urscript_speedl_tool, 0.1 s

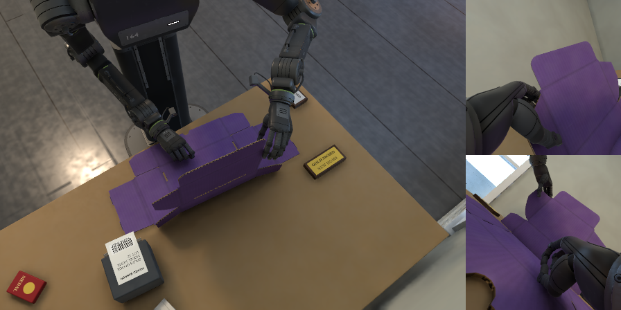R -123 1026 527, 47 73 -50, 50 -69 -53, 0, tips 14 37 87, 18 46 88, 5 37 57, -8 35 51, -18 34 46. L 86 838 472, -35 80 -49, -15 47 87, 66, tips 13 0 104, 17 -79 106, 3 -79 105, -11 -79 102, -22 -77 91. Base. Camera 1038, 1 88 47, 100 -1 0

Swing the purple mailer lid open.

speedl(in_tool([0.000, 0.000, 0.000, 0.00, 0.00, 0.00]), a=5) # right
rq_move(253) # right
set_thumb([0.000, 0.000, 0.000]) # right
set_index([0.000, 0.000, 0.000]) # right
set_middle([0.000, 0.000, 0.000]) # right
set_ring([0.000, 0.000, 0.000]) # right
set_little([0.000, 0.000, 0.000]) # right
speedl(in_tool([-0.002, 0.015, -0.017, -0.28, -0.04, 0.47]), a=5) # left
rq_move(47) # left
set_thumb([0.000, 0.000, 0.000]) # left
set_index([0.000, 0.000, 0.000]) # left
set_middle([0.000, 0.000, 0.000]) # left
set_ring([0.000, 0.000, 0.000]) # left
set_little([0.000, 0.000, 0.000]) # left
set_base([0.000, 0.000, 0.00])
